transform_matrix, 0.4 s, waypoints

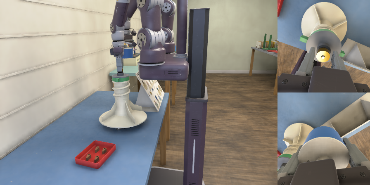R 320 -197 393, 1 -1 -100, -36 -93 0, 90. L 278 38 335, 0 0 -100, 28 -96 0, 42. Base. Camera -159 1135 548, 28 -92 -29, -96 -28 -4
right matrix: 0.932 -0.362 0.011 0.320 -0.362 -0.932 -0.007 -0.197 0.013 0.003 -1.000 0.393; gripper: 0.090
left matrix: 0.961 0.276 -0.004 0.278 0.276 -0.961 0.002 0.038 -0.003 -0.004 -1.000 0.335; gripper: 0.042
base: 0.000 0.000 0.000

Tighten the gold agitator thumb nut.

right matrix: 0.932 -0.362 0.012 0.320 -0.362 -0.932 -0.007 -0.197 0.013 0.003 -1.000 0.394; gripper: 0.080
left matrix: 0.332 0.943 -0.005 0.277 0.943 -0.332 0.007 0.038 0.005 -0.007 -1.000 0.335
